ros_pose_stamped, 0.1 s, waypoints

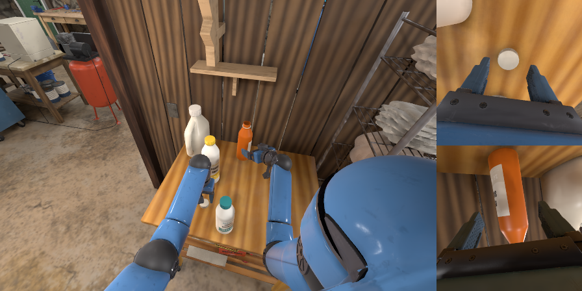R 582 -518 991, 87 -14 -47, 16 99 0, 94. L 512 -205 907, 0 0 -100, 65 76 0, 64. Camera 101 -42 1641, 62 -36 -69, -50 -86 0
right_pose: {position: {x: 0.5816, y: -0.5183, z: 0.9905}, orientation: {x: 0.070, y: 0.855, z: -0.041, w: 0.512}}
right_gripper: {position: 0.0938}
left_pose: {position: {x: 0.5116, y: -0.2047, z: 0.9072}, orientation: {x: 0.344, y: 0.939, z: 0.002, w: 0.000}}
left_gripper: {position: 0.0643}

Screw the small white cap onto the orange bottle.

right_pose: {position: {x: 0.5947, y: -0.5201, z: 0.9896}, orientation: {x: 0.067, y: 0.855, z: -0.041, w: 0.512}}
left_pose: {position: {x: 0.5115, y: -0.2053, z: 0.9019}, orientation: {x: 0.344, y: 0.939, z: 0.002, w: 0.000}}
